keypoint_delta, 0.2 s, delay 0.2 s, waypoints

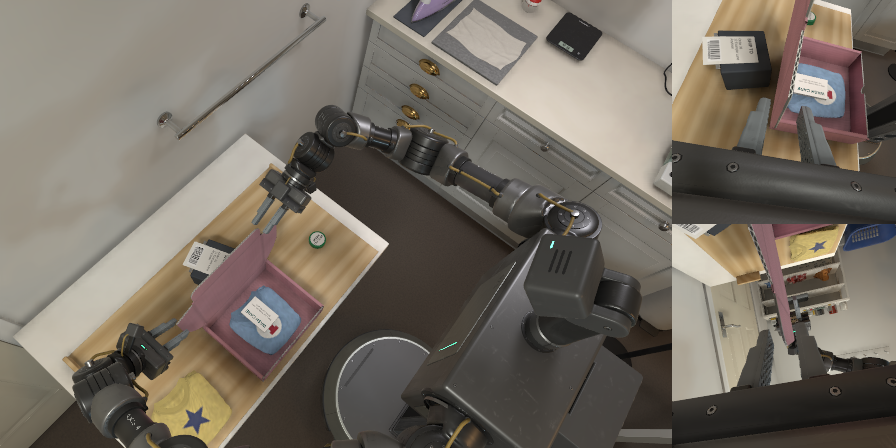R -62 982 437, -54 50 -68, 79 0 -62, 24. L -245 1086 206, 49 61 62, 78 0 -62, 29. Base. Camera 2136, 10 91 41, 99 -11 0

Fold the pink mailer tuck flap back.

R475523469513501490487500511 L531525538482501514516501486 B500500500
